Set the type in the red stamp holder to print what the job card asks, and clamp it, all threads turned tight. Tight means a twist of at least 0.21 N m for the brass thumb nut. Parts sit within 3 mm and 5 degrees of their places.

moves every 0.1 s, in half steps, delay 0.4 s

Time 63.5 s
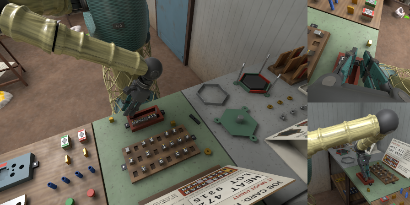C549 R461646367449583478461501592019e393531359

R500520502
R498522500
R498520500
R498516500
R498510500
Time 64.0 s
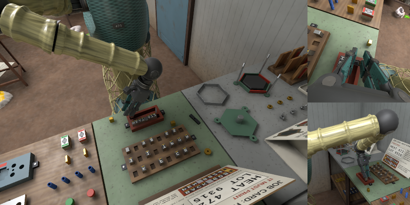C549 R461647367449583478461501592019e393532359

R498504500
hold
hold
R498502500500500500511
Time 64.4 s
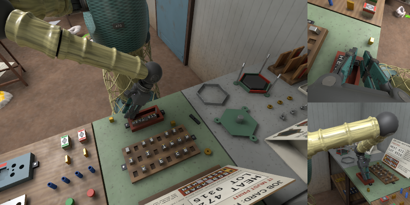C549 R461651367449583478461501592019e394535358

hold
hold
hold
R500488500
R500470500
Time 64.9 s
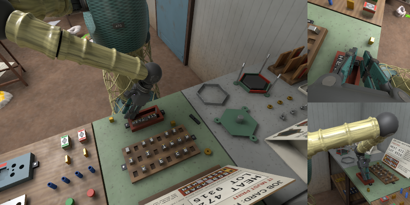C549 R460652367449583478461501592021e394535358

R512462495
R533468483
R557478467e536502503
R578490453e552516501
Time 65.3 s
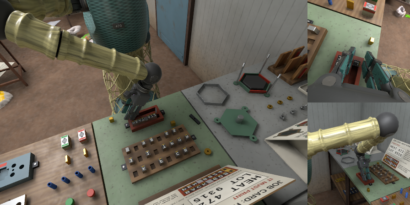C549 R460651367449583478461501592031e393534358

R587498446
R591498446
R593500445
R593500445
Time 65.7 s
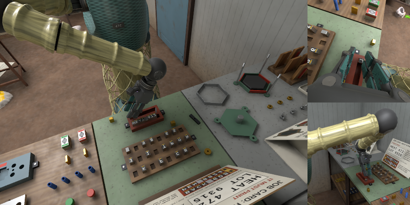C549 R467644363449583478461501592031e396531359

R591500446
R593500445
R588502448
R580506453
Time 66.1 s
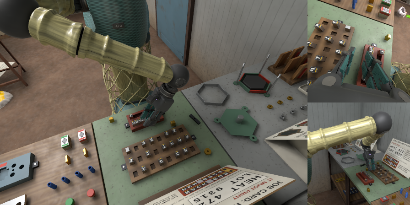C549 R487644351449583479461500592031e412536360

R561510462
R534514479
R511514493
R502506498
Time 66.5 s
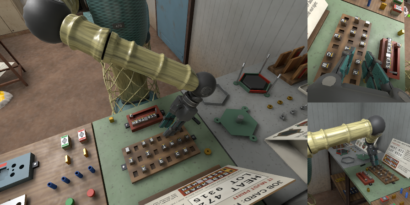C549 R507644339449583479462500592031e429543364

hold
hold
hold
hold
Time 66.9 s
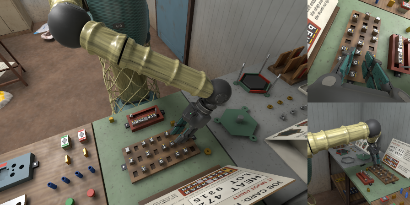C549 R516646334449583479461500592031e437549367

R498512500
R498526500
R500526500
R500518500
R500508502
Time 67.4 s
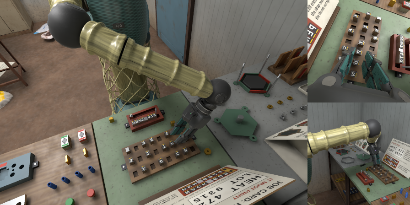C549 R516646334449583478461501592031e437548367

hold
R500500500
R500500500500500500478
hold
